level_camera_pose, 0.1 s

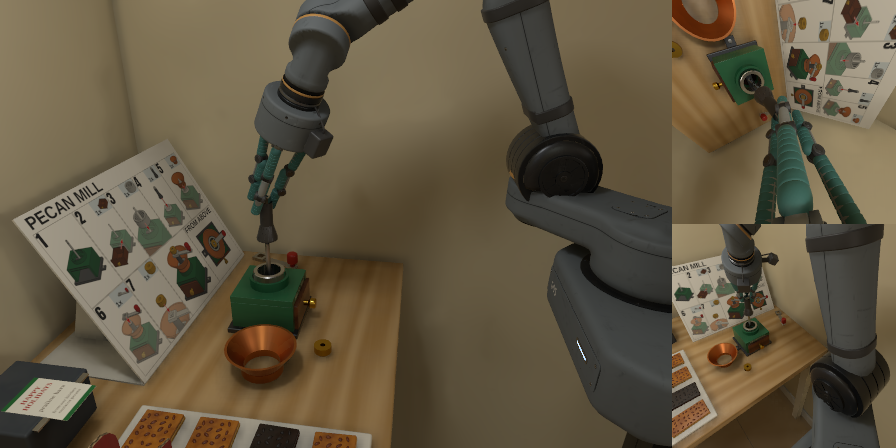R -126 316 776, -36 90 25, -89 -25 -39, 24. Camera 544, 0 42 91, 100 0 0
R469579444464590525411475461024

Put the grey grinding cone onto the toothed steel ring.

R469585444464590525411475461000
